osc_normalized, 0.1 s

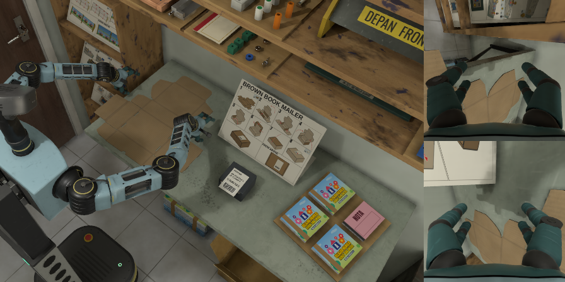R 711 -217 70, 62 0 -79, -79 -1 -62, 89, tips 19 -53 131, 19 53 131, -19 53 131, -19 -53 131. L 706 238 68, 61 1 -79, 79 1 61, 90, tips 19 53 131, 19 -53 131, -19 -53 131, -19 53 131. Base. Camera -183 -880 1541, 48 33 -82, 61 -79 4

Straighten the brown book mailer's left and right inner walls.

[-0.035, 0.000, -0.031, 0.000, 0.000, 0.000, -0.60, 0.000, 0.000, 0.000, 0.000, 0.000, 0.000, 0.000, 0.000, 0.000, 0.000, 0.000, 0.000, -0.035, -0.003, -0.031, 0.000, 0.000, 0.000, -0.61, 0.000, 0.000, 0.000, 0.000, 0.000, 0.000, 0.000, 0.000, 0.000, 0.000, 0.000, 0.000, 0.000, 0.000, 0.000]
